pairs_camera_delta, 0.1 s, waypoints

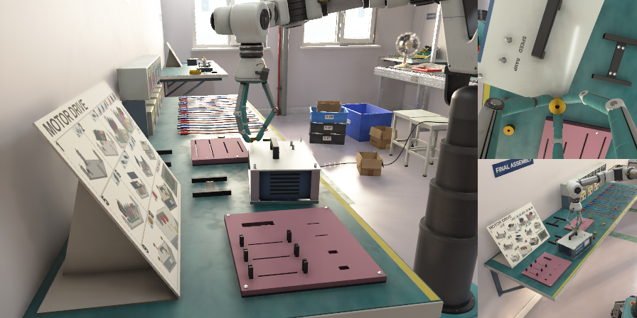R 34 -58 991, 1 95 32, -99 -4 16, 19, tips 0 -16 199, 14 6 199, -15 9 199. Base. Camera 361, -1 -95 -32

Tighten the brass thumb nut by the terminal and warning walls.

position x=+0 y=-1 z=+0 rotation rx=+0.8 ry=+59.2 rz=+19.7 grip=-15 thumb thumb_x=+0 thumb_y=+10 thumb_z=-3 index index_x=-16 index_y=-6 index_z=-5 middle middle_x=+15 middle_y=-10 middle_z=-6 | base forward=+0 left=+0 turn_left=+0.0
